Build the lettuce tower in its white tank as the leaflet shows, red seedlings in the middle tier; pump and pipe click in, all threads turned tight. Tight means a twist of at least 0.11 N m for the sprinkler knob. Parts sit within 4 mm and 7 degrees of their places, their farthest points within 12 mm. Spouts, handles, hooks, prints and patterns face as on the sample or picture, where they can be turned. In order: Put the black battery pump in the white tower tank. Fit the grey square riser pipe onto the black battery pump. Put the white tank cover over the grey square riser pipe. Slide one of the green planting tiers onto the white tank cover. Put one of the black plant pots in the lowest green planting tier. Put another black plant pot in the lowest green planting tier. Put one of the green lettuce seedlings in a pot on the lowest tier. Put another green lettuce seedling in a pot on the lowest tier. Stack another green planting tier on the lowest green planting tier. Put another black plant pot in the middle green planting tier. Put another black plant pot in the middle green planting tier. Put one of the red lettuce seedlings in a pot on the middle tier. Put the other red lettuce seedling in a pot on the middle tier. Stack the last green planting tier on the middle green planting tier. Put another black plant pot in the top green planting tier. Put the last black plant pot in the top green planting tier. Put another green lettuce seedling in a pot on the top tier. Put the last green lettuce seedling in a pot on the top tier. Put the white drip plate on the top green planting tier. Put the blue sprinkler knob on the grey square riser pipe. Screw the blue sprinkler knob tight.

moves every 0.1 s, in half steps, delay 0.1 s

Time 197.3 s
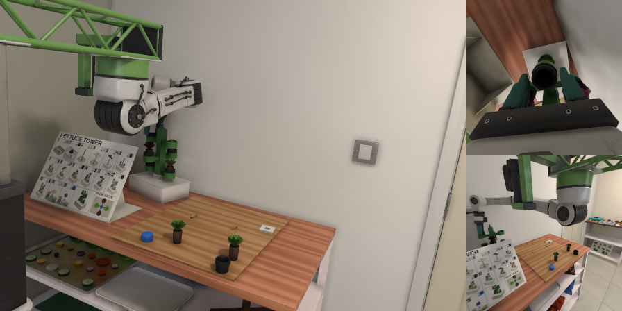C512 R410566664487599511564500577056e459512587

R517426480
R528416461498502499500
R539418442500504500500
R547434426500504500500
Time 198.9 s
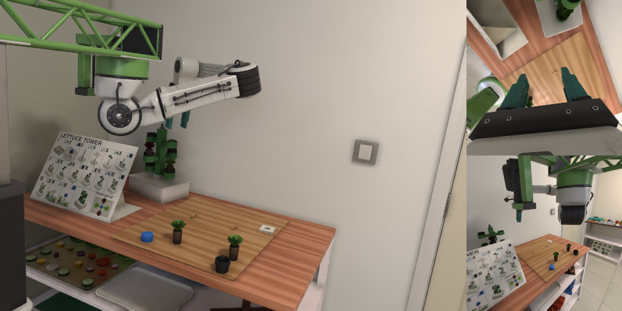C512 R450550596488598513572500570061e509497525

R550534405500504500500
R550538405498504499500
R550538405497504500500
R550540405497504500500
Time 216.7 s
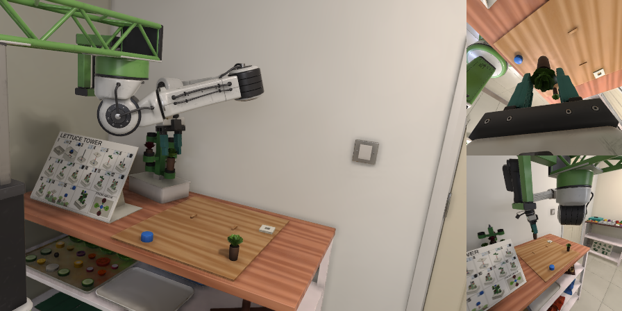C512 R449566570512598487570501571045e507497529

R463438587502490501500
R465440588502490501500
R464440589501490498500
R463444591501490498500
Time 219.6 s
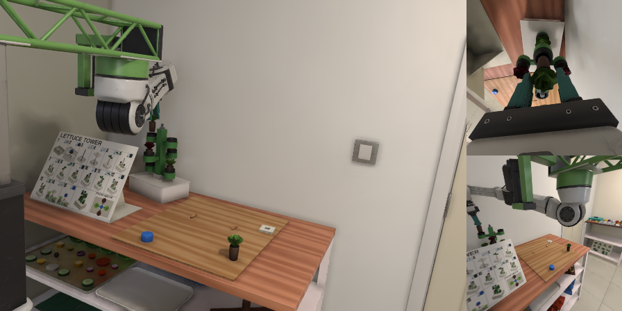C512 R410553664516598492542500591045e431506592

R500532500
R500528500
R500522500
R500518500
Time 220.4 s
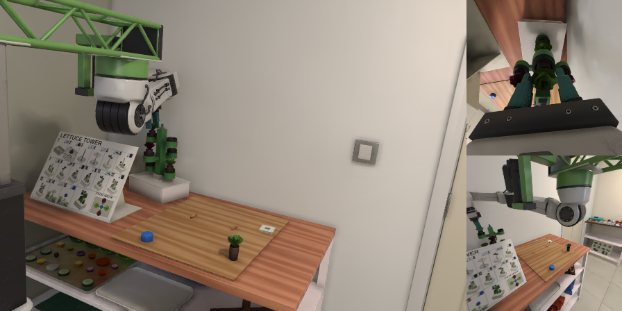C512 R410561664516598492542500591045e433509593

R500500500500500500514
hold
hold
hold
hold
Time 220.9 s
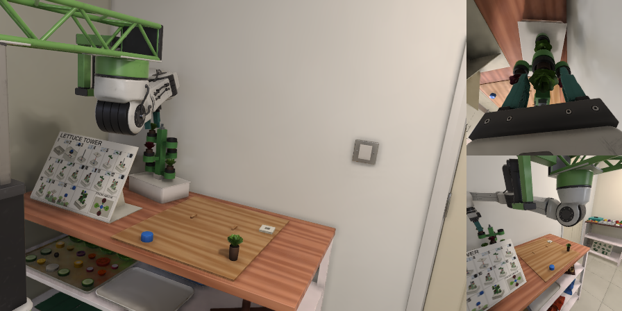C512 R410561664516598492542500591059e433509593

hold
hold
hold
R497484500
R496466499500500500507
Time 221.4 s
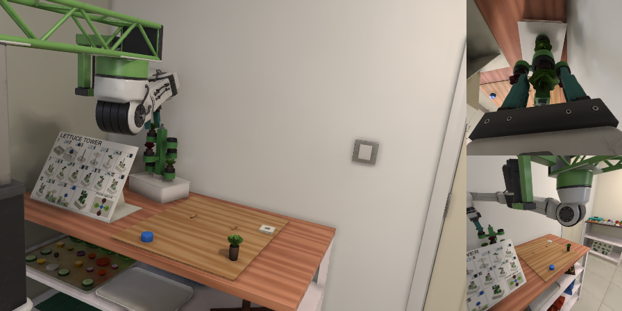C512 R410561664516598492542500591059e433509593

R496442495
R502430484
R519430459
R536442435
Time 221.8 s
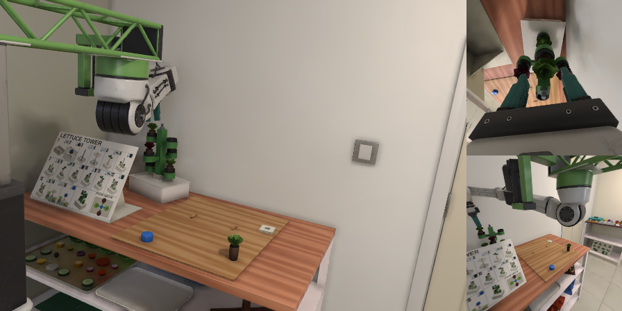C512 R410549662516598493542500591066e436501591

R552458416
R556474407
R562488405
R564496403
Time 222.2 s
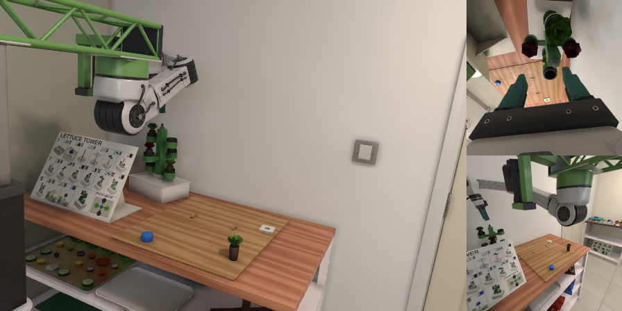C512 R419541647516598493542499591066e456494583

R564504403
R562508405
R562512405
R562514405
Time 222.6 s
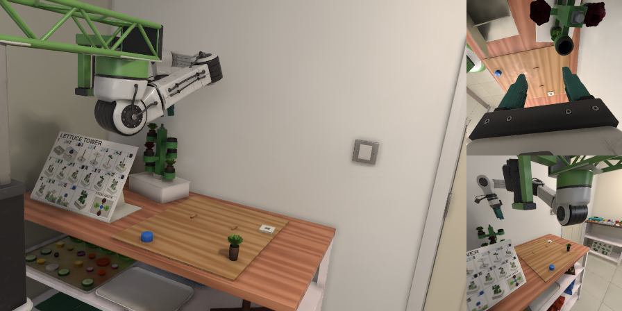C512 R433542627516598493542499591066e477490569

R564518406
R564520406
R563524407
R561526406
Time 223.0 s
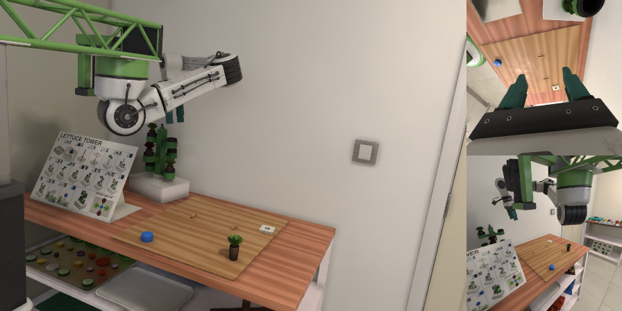C512 R448546605516598493542500591066e497490546

R561526406
R562528409
R561530411
R561532411
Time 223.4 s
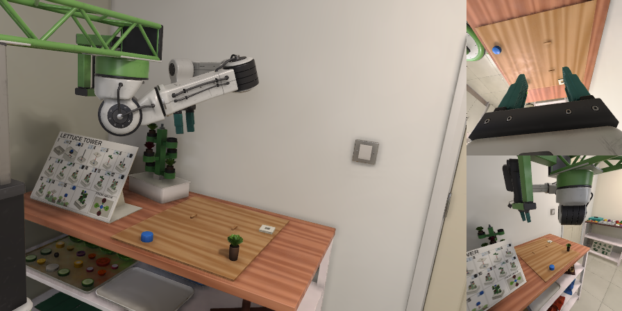C512 R461552585516598493542500591066e508493524

R561532411
R562534412
R559538412
R559540412
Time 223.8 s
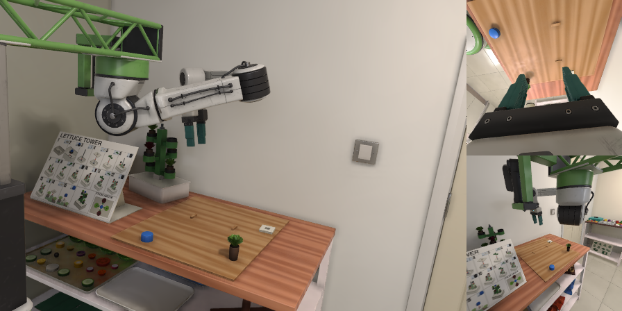C512 R473558568516598493542500591066e512498506

R560540415500500500500
R560542415
R558546414
R557548415
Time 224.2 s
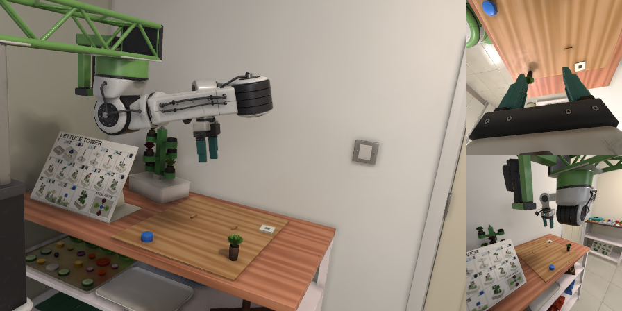C512 R485567550516599493542500591066e511506479

R558550418
R555554419
R554558420
R553562425
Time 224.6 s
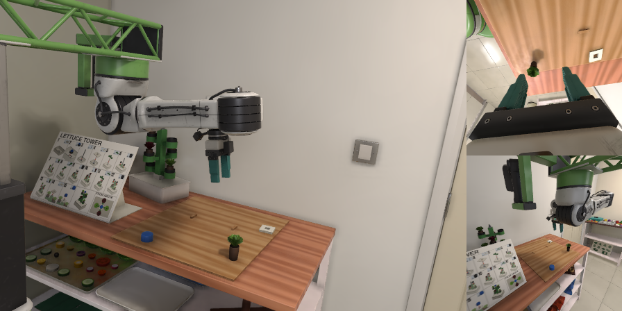C512 R499580530515599493542500591066e500517450

R551568428
R547574433
R539578444
R529580459
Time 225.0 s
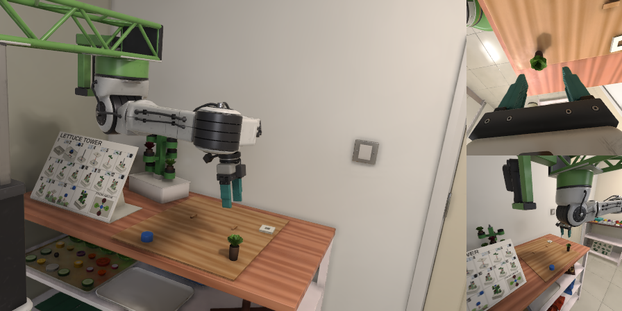C512 R510595515515599493542500591066e491525437

R517566475
R508544489
R502522497
hold
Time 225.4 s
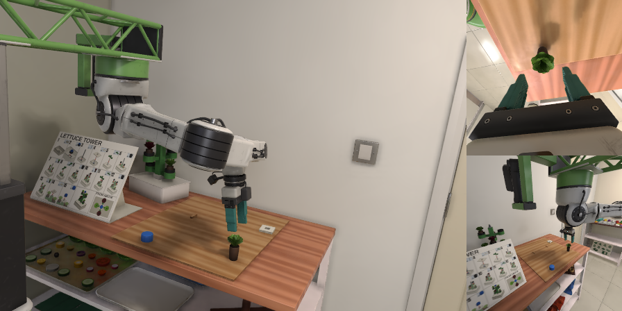C512 R513608510515599493542500591066e489531436

hold
hold
hold
R498512499500500500497
R497528500500500500496
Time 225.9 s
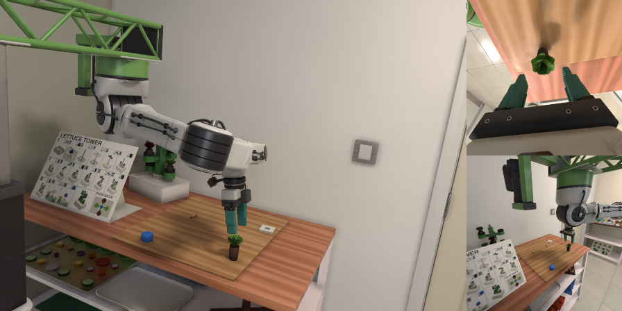C512 R513609510516599493542500591066e489531436

R497542500
R500546500
R500538500500500500497
R499528502
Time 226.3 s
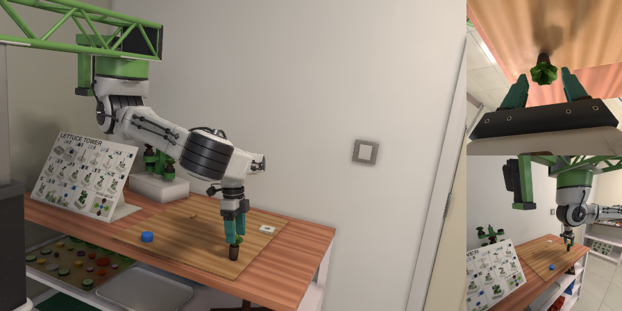C512 R513618511515599493542500591059e489537437

R500514500500500500497
hold
R500498500500500500497
hold
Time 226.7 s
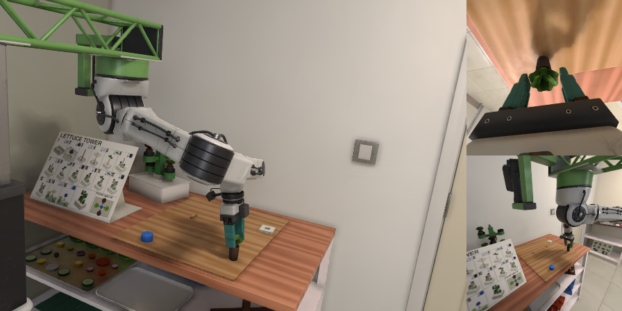C512 R513620511515599493542500591053e489538437

R500500500500500500497
hold
R500498500
R500486500
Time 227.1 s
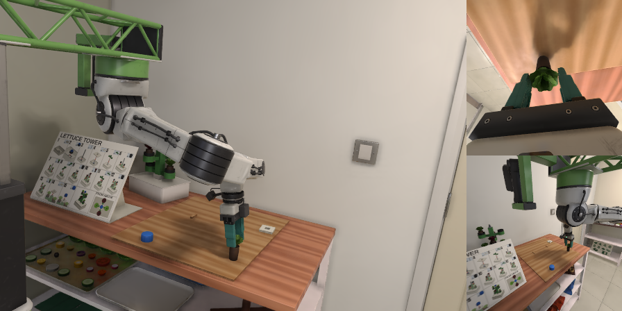C512 R513620511515599493542500591050e489537437

R499468502500500500497e500486497
R497444505500500500496e502474501
R490426515e508460503
R480418535e522460521
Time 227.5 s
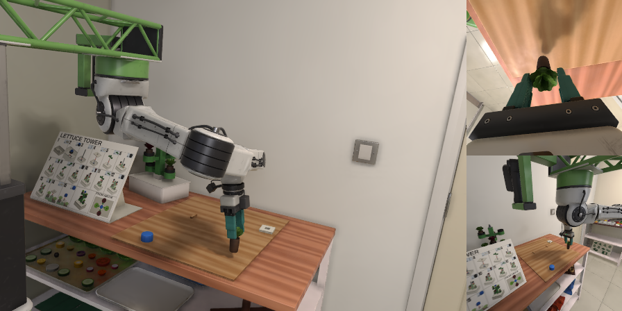C512 R512609512515599493542500591047e490532437

R468418556
R460424570
R456432577500500500497
R454438580500500500496
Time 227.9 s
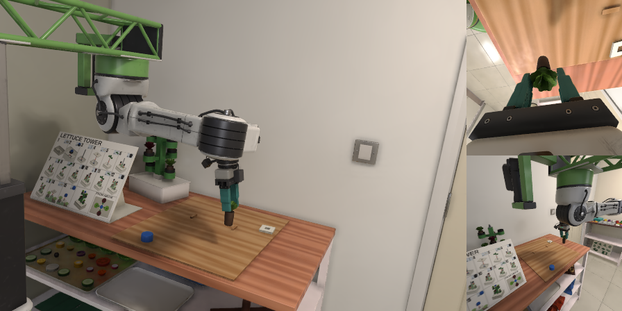C512 R505594524516599493542500591046e497526444

R454440583
R453442584
R453444584
R450448585
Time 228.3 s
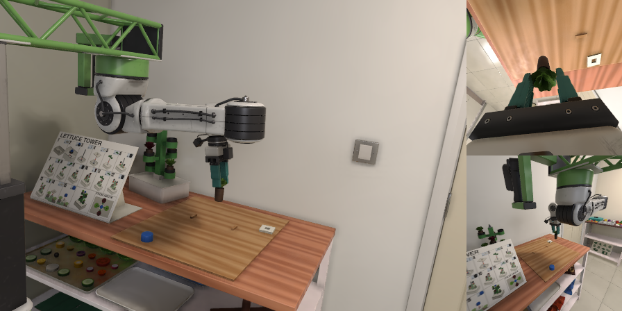C512 R494580544516598493542500591043e510517470

R449450586
R451452587
R451452587
R451454587
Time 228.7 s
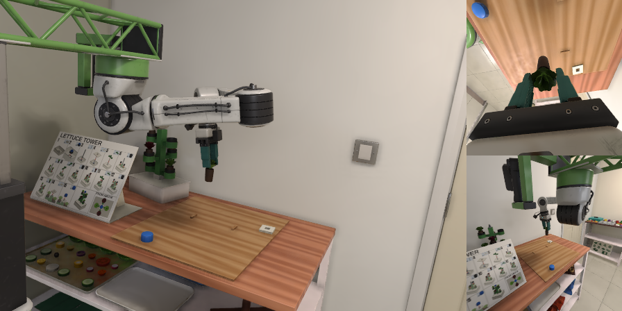C512 R483569562516598493542500591043e515510495

R449454589
R449456589
R448458591
R449460589
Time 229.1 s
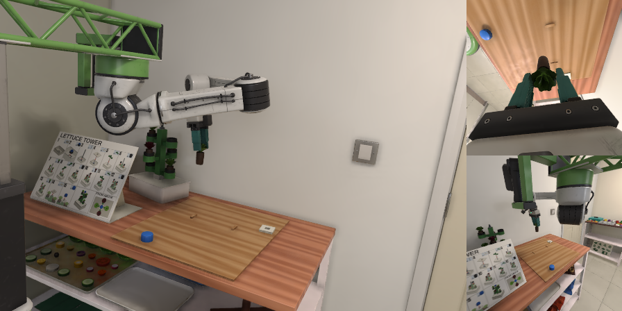C512 R472560582516598492542500591043e512503520

R449460589
R448462591
R447464592
R447466592
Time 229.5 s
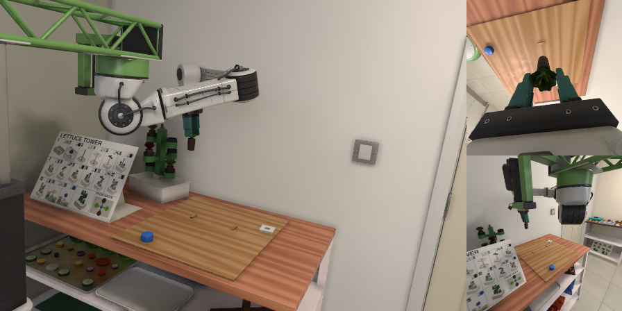C512 R461552601516598492542500591043e503498541

R447468592
R447472592
R447474592
R446480594
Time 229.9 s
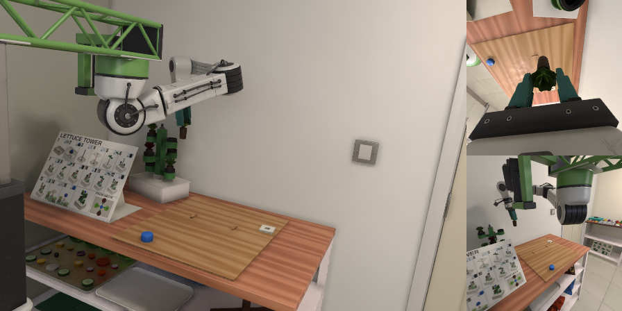C512 R450546621515598492542501591043e490496560

R446488594
R448502591
R456514579
R472526554
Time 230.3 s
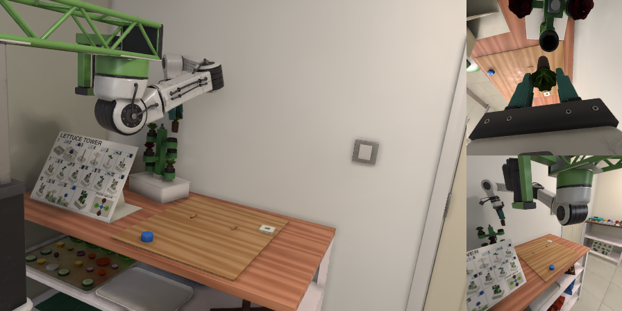C512 R439545640515598492542501591043e473497575

R487530525
R499520509
hold
hold
